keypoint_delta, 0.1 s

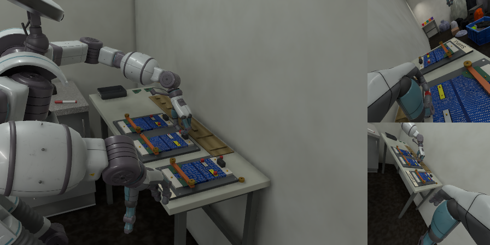R -87 629 791, 0 100 1, 51 -1 86, 119, tips 21 -14 152, 30 130 154, 6 130 155. L 7 773 1544, 2 100 -3, -60 4 80, 2, tips 24 -41 133, 27 -73 135, 9 -55 82. Base. Camera 824, 1 42 91, 100 -2 0

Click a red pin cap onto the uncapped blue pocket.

R500500500500500500500500500t500500500i500500500m500500500 L467501532500500496495501502t500497499i500503499m500500500 B500500500
